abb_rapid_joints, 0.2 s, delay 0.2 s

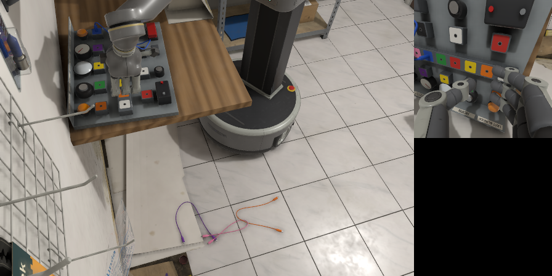R joints -4 69 7 29 -58 106 -83, 816 -7 972, -4 -32 -95, 52 80 -29, 29, tips 0 -27 175, 30 25 178, 0 25 178, -30 25 178. Torso joints 753. Base. Camera 1261 702 1806, -45 -36 -82, -66 75 3
MoveAbsJ [-4.2,68.5,7.1,28.6,-58.3,106.3,-82.9], vmax, fine, tool0;
g_MoveTo 28.6;
Set_thumb [0.0,-26.7,175.5];
Set_index [30.3,25.2,177.9];
Set_middle [0.0,25.2,177.7];
Set_ring [-30.3,25.4,177.7];
Set_torso [753.0];
Set_base [0.0,0.0,0.0];

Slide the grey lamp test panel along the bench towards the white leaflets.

MoveAbsJ [-7.7,66.9,9.6,33.7,-60.2,95.0,-106.9], vmax, fine, tool0;
g_MoveTo 29.7;
Set_thumb [0.0,-27.7,175.7];
Set_middle [0.0,25.7,177.7];
Set_ring [-30.3,25.5,177.7];
Set_base [0.1,0.0,0.0];
